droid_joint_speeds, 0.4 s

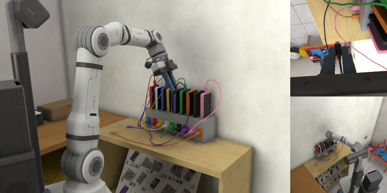R joints -29 7 92 -28 84 -77, 506 126 258, 19 -43 -88, 94 33 4, 12. Torso joints 316. Camera -184 -921 532, 45 86 -24, 88 -47 -4

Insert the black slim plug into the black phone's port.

[0.05, 0.53, -0.70, -0.30, 0.09, -0.10, 1.00, 0.000]
